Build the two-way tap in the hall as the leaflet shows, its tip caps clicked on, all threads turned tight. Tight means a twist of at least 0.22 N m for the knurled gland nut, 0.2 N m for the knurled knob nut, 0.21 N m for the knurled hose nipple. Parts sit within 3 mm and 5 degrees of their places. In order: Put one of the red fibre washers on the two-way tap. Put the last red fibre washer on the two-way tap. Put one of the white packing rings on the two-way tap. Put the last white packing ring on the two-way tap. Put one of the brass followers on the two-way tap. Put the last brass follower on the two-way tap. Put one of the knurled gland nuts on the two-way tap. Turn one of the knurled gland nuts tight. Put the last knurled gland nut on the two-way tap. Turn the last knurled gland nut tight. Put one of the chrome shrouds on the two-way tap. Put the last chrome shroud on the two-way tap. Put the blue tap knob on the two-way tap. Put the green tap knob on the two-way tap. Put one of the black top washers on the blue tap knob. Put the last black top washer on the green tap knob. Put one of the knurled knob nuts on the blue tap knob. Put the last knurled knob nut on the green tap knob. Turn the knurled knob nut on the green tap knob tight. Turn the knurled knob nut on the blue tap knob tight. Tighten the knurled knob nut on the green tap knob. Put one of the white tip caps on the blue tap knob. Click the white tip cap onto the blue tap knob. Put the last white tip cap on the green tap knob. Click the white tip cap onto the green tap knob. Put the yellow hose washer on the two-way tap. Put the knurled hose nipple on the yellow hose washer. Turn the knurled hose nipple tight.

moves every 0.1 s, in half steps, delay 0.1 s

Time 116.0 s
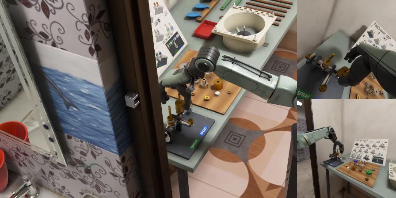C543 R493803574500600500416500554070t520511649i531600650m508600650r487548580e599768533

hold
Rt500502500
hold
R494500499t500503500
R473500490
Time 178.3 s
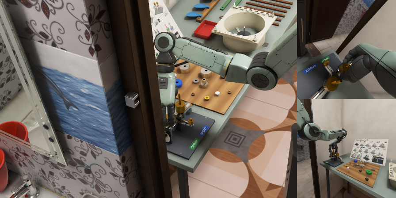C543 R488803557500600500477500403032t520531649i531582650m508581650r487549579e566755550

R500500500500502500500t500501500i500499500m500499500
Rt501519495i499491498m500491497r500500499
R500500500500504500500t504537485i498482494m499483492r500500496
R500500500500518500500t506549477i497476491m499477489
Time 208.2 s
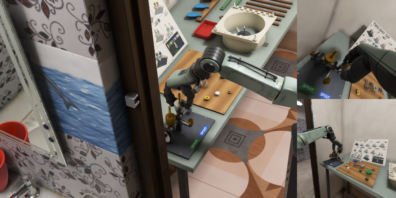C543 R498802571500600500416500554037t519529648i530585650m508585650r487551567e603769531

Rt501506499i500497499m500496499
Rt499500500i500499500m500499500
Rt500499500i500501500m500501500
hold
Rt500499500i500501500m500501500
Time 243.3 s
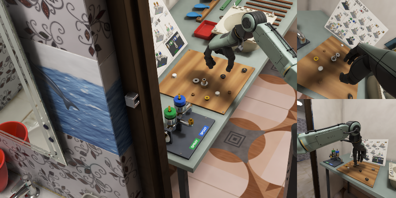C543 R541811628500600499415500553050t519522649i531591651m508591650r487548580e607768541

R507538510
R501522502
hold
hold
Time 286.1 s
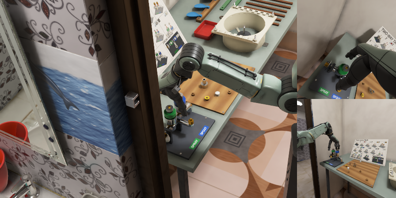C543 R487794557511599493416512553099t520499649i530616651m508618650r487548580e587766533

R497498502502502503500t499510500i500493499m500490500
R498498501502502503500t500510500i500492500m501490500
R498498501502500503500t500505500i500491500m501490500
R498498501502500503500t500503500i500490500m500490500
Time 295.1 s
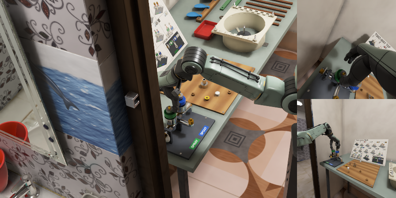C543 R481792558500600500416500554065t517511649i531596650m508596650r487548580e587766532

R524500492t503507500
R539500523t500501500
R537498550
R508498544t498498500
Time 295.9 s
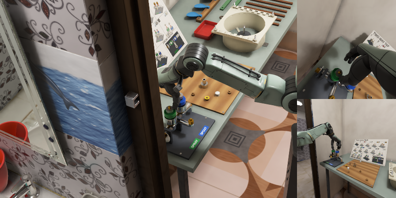C543 R483792563500600500416500555062t516514648i531596650m508596650r487548580e589766533

R473498467t506505501
R495500479t506506500
R524500492t503506500
R539500523t500501500
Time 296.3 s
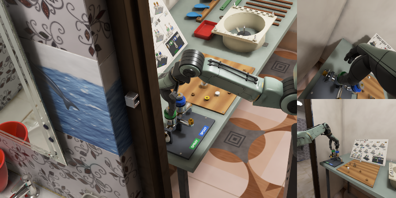C543 R481792556500600501416500555060t521517649i531596650m508596650r487548580e590767531

R535500551t498499500
R506500545
R477500519
R473502487
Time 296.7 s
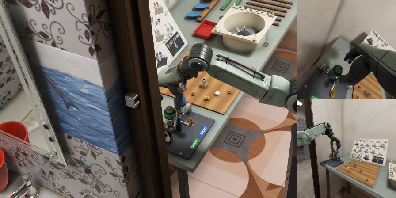C543 R486792564500600500416500555060t520517649i531596650m508596650r487548580e590767533

R488500467
R499498471t504502500
Rt506504500
R498500497t505505500
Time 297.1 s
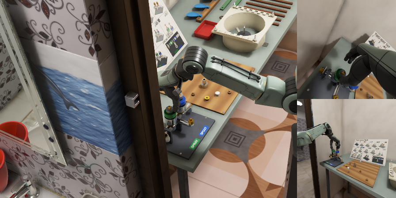C543 R484792559500600500416500554063t518514648i531596650m508596650r487548580e590767532

hold
R499500498t501502500i500498500m500498500
R508500494t499501500i500495500m500495500
R516502491501494502500i500492500m500492500
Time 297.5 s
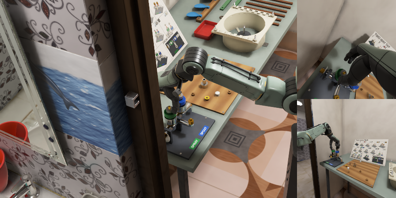C543 R483792559500600500416500555062t520514649i531595650m508595650r487548580e590767532

R513502490501472502500i500490500m500490500
R507502492500448503500i500495500m500495500
R505502494498438501500i500495500m500495500
R505502496498436501500t500507500
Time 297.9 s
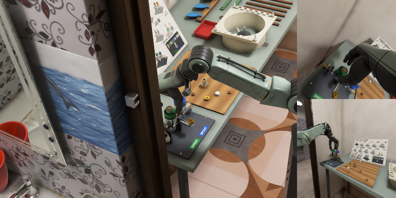C543 R486793557499600501407499536051t520515649i531585650m508585650r487548580e594767532

R505500496500436503500t501523497i499490498m499491497r500500497
R506500498500436503500t500503500i500498500m500499500r499500500
R507500500498436501500t500499501r500500501
R507500500498436501500t499498501
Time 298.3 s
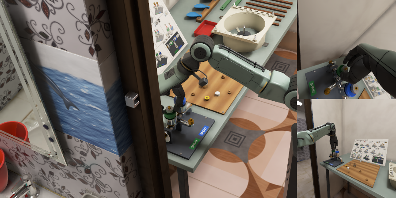C543 R487793556497600500401497487031t520529647i530578649m508579648r487548578e592767536

R504500502498436501500t500505500
R502500503498436501500t500507500
R501498502497436500500t501515497i499494498m500493498r500500499
R501498502499436498500t500501500i500501500m499500500r499500500
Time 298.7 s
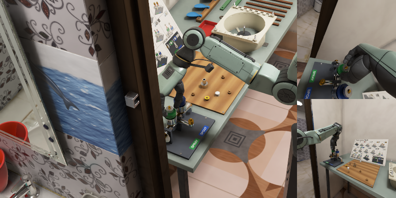C543 R488793556496600498419495441034t520528649i530581650m508582650r487548580e584764542

R500500503499436498500t500498501m500502501r500500501
R498500501497440500500m500504501r500500501
R500498500499464498500
R500498500500488500500
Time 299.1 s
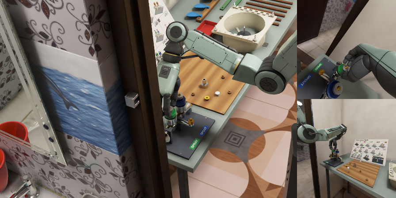C543 R488793556497600495457494410032t520531649i530582650m508582650r487548580e572758550

R502500499
hold
hold
hold
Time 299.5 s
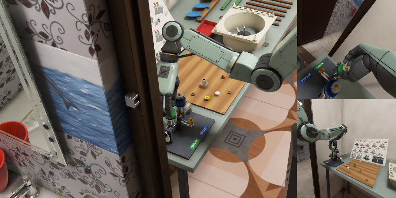C543 R488793556497600495462494408033t520530649i530582650m508582650r487548580e570757550

hold
R500500500500502500500t500506500i500497500m500496500
R501500502t500507500i500495500m500495500
R501500502500502500500t500507500i500495500m500495500
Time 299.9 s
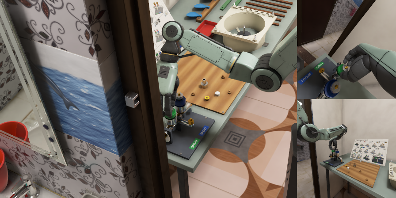C543 R488793556497600495461494408028t520533649i530580650m508580650r487548580e570757550

Rt500504499i500495500m500495500
R499502498500502500500t500501499i500495500m500495500
R499502498500506500500i500495500m500495500
R500502500500522500500t500503500i500499500m500499500
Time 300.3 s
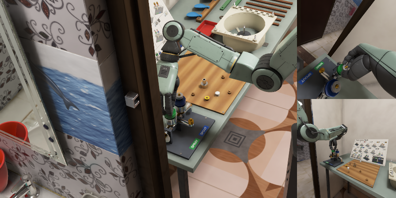C543 R488793557497600495460494409021t520535649i531575650m508575650r487548580e571757550

R501502502500540500500t502522494i499492497m500493496r500500498
R503502500502556499500t505540484i497484493m499485492r500500496
R502502499500570500500t508550475i496477490m498477488
R500502497500576500500t508547476r500500496
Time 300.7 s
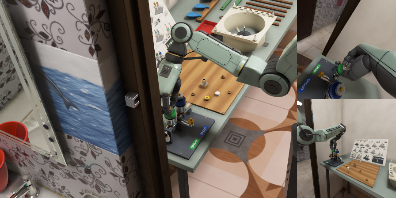C543 R488793557497600496431495428015t518538648i531573649m507572649r487548577e582763544

R498500497500574500500t509547476i496476490r500500497
R496500498501574502500m504484491r500500497
R496500498501572502500i496475489m505485492r500501497
R496500498501570502500
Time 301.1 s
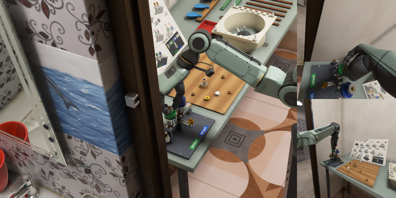C543 R488793557495600498403495477011t517540648i532572649m503568648r487548573e594767536

R496500498503568500500m503483491r500501497
R496500495503564500500
R495500496501562502500t512546476m500481490r500501497
R496500498500564500500
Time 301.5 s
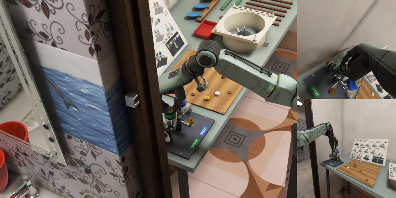C543 R488793557495600501404495527011t515540647i536569648m508571649r487550570e599768531

R496500498500564500500
R494500499502566499500t514545477m502480490r500501499
R493500500502570499500t512543477i491482492m502483491
R490500500502574499500
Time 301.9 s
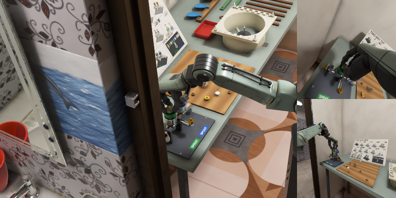C543 R489793556496600503424495565007t514543647i537569649m506568648r487551568e596768529

R490500500502576499500
R492500503502576499500
R495500506500568497500
R496500508500556497500
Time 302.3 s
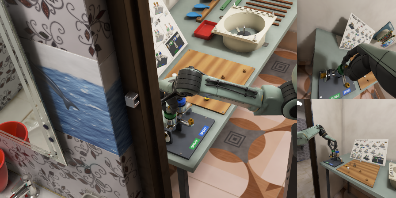C543 R488793555497600505471494596007t512543646i534571649m503567648r487551568e584765527

R498498507500534497500
R499498508499514498500
hold
hold
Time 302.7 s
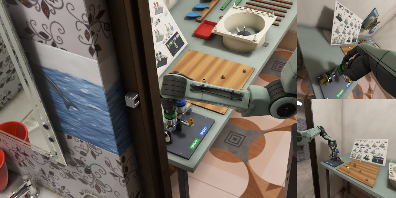C543 R488793555499600506498494600007t512543646i534571649m503567648r487551568e576762526

R499500508499500498500t513539481i493480492m504485491
R499500508499498498500t510522492i495490496m504494496r500499504
Rt508497501i496504500m504507500r500497508
R496500508499498498500t506488502i497508500m502513502r500498507
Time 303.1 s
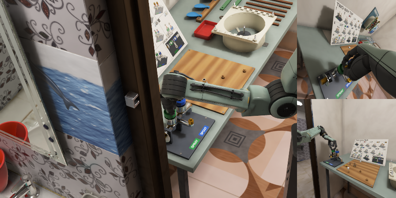C543 R488793555499600505497495600010t514542647i534574650m505569648r487550570e576762526

Rt506488501i498507500m502514502r500499507
R494500502500494500500t505490501i499506501m502510502r500500505
R499500498500476500500i499502500m501502500
R503500498500456500500t500499500
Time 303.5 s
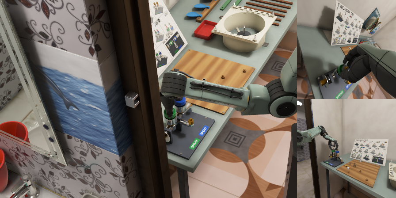C543 R487793557499600505495495600034t520530648i531582650m508583650r487549578e576762526

R504500499500436500500t499502500
R504500502500424500500t498503500m500499500
R502500503500424500500t499502500
R500500500500428500500
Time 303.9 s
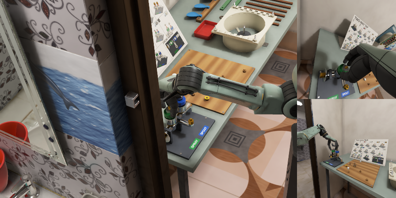C543 R488793556498600504445495583033t520530649i530582650m508582650r487549579e592767528

R500500500500432503500
R501500502500434503500
R501500502498434501500
R501498502498436501500
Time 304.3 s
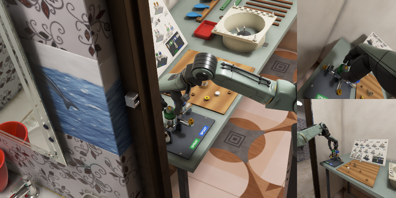C543 R488793556496600503410495544033t520530649i530582650m508582650r487549579e598768531

R501500502498436501500
R500500500498436501500
R498500501500440500500
R500500503500454500500
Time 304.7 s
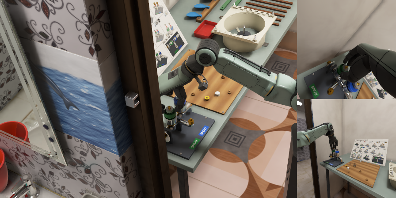C543 R488793556495600500400495502033t520530649i530582650m508582650r487549579e597768533

R501500502497476500500
hold
R500500497500500500500
hold
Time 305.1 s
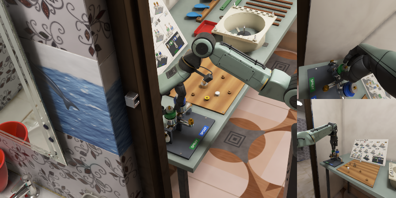C543 R488793557495600499402495480033t520530649i530582650m508582650r487549579e594767536

R500500500
Rt500503500i500498500m500497500
Rt500505500i500496500m500495500
Rt500505500
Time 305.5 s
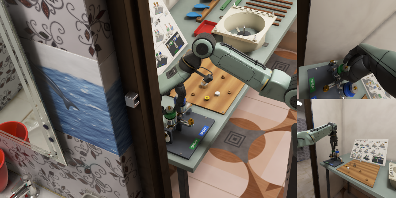C543 R488793556495600499402494481032t520531649i530581650m508581650r487549579e594767536

Rt500505500i500496500m500499500
Rt500505500i500496501m500501500
Rt500505500m500501500
Rt500501500i500495500
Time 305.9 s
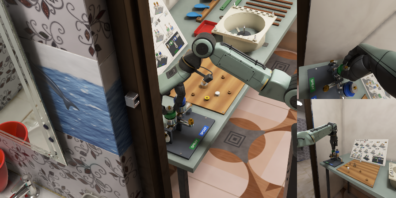C543 R488793556495600499402495481023t520535649i530576650m508579650r487549579e594767536

Rt500509498i500495499m500496499
Rt503528490i498487495m499487495r500500497
Rt505544480i497479491m499480491
R498500501500508500500t507549475i496475489m499481491r500500496
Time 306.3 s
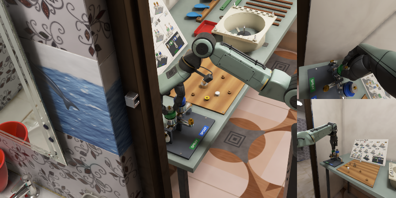C543 R488793556495600499402495481017t519538649i531575650m508573648r487549578e594767536

R497500500500522500500i495472488r500500497
R497500500500534500500t508548475m499481491r500500497
R497500500500538500500r500500497
R498500501501538502500r500501497
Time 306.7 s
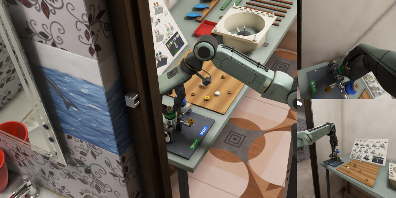C543 R488793556495600499400495495017t519539649i529575650m508573648r487549574e596768534

R498500501503540500500
R498500501503540500500m498481491r500501497
R498500501503538500500
R498500501503538500500r500501497
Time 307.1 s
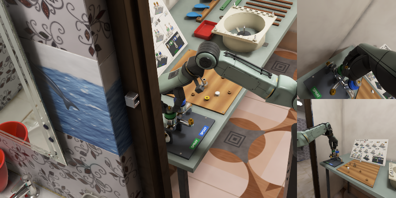C543 R488793556495600501403495524017t519538649i529576651m509573648r487550571e598768532

R498500501500540500500
R498500504500540500500
R498500504502538499500
R500500503503532500500
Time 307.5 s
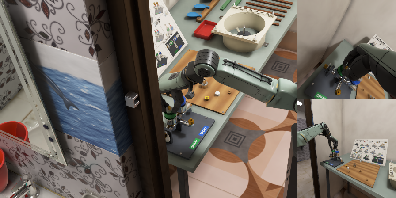C543 R488793556495600502414495551017t517539648i529575651m508573648r487551568e598768530

R500500503503518500500
hold
Rt514548475r500501500
hold
